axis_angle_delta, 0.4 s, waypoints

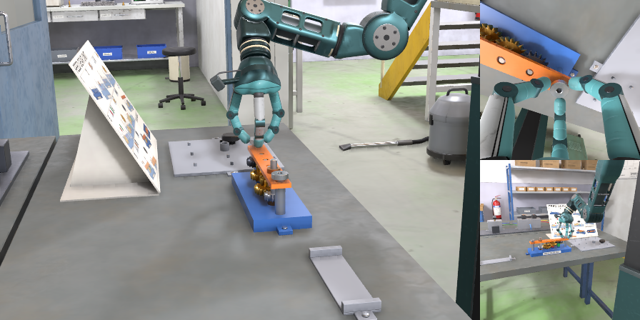R 481 -116 100, 0 -1 -100, -35 -94 1, 31, tips 0 -24 152, 20 12 152, -20 12 152. Camera 1050 1047 429, -40 -87 -28, -91 42 -2

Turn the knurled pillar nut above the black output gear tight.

position: 0.0 0.0 0.1; rotation: 0.03 0.01 1.00 14.2; gripper: 3.4; thumb: 0.0 -0.1 0.1; index: 0.1 0.1 0.1; middle: -0.1 0.1 0.1
